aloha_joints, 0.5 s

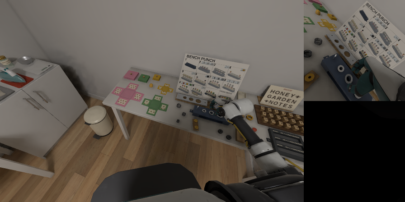R joints -4 46 94 37 -51 17, 447 -492 874, 4 1 -100, 98 -17 4, 39, tips 15 19 124, 24 74 126, 7 74 125, -10 41 62, -22 39 56. Torso joints 419. Base. Camera 69 -19 1517, 63 -10 -77, -17 -99 0
[-0.061, 0.811, 1.642, 0.644, -0.882, 0.289, 0.41, 0.015, 0.019, 0.124, 0.024, 0.074, 0.126, 0.007, 0.074, 0.125, -0.010, 0.041, 0.062, -0.022, 0.039, 0.056, 0.419, 0.000, 0.000, 0.000]

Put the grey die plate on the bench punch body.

[-0.040, 0.793, 1.641, 0.620, -0.906, 0.302, 0.56, 0.015, 0.008, 0.124, 0.024, 0.086, 0.126, 0.007, 0.086, 0.125, -0.010, 0.040, 0.066, -0.021, 0.039, 0.059, 0.419, 0.000, 0.000, 0.000]
